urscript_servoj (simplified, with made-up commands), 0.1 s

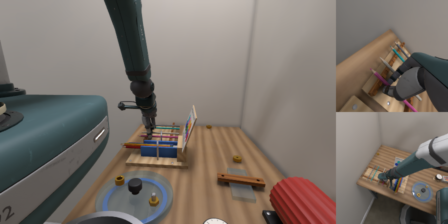R joints -80 51 105 -8 -9, 152 560 909, 9 -7 -99, 5 100 -7, 0, tips 15 37 124, 16 56 126, 6 44 71. Torso joints 761. Base. Camera 256 -100 1184, -4 97 -25, 100 5 0
servoj([-1.3904, 0.8826, 1.8254, -0.1474, -0.1640])
rq_move(255)
set_thumb([0.015, 0.037, 0.124])
set_index([0.016, 0.056, 0.126])
set_middle([0.006, 0.044, 0.071])
set_torso([0.761])
set_base([0.000, 0.000, 0.0000])

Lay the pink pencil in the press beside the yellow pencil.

servoj([-1.3906, 0.8704, 1.8300, -0.1402, -0.1639])
set_thumb([0.015, 0.041, 0.123])
set_index([0.016, 0.053, 0.125])
set_base([0.000, 0.000, 0.0002])
